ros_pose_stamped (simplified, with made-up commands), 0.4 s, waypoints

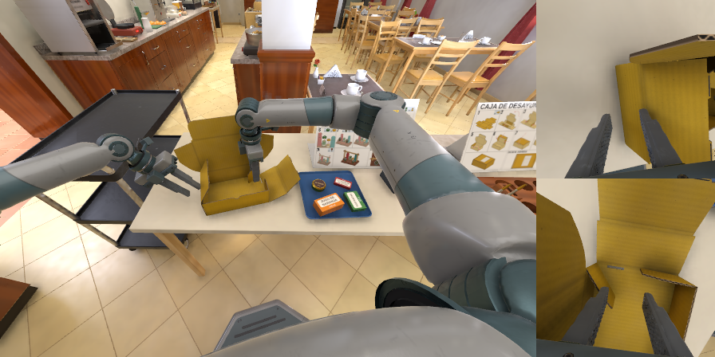R 625 -100 83, 3 -2 -100, -100 -1 -3, 51. L 611 142 77, 1 -50 -87, 2 -87 50, 42. Base. Head -15 48. Camera 131 -19 606, 64 -18 -74, -27 -96 0
right_pose: {position: {x: 0.6248, y: -0.1001, z: 0.0833}, orientation: {x: -0.710, y: 0.704, z: -0.017, w: 0.006}}
right_gripper: {position: 0.0511}
left_pose: {position: {x: 0.6110, y: 0.1417, z: 0.0774}, orientation: {x: 0.966, y: 0.011, z: 0.000, w: 0.258}}
left_gripper: {position: 0.0416}
base: {forward: 0.0000, left: 0.0000, turn_left: 0.000}
head: {pan: -0.268, tilt: 0.836}

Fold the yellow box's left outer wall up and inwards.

right_pose: {position: {x: 0.6207, y: -0.0959, z: 0.0753}, orientation: {x: -0.717, y: 0.698, z: 0.000, w: 0.001}}
right_gripper: {position: 0.0496}
left_pose: {position: {x: 0.6125, y: 0.1359, z: 0.0578}, orientation: {x: 0.997, y: 0.015, z: 0.001, w: 0.074}}
left_gripper: {position: 0.0349}
base: {forward: -0.0001, left: 0.0001, turn_left: 0.000}
head: {pan: -0.266, tilt: 0.836}
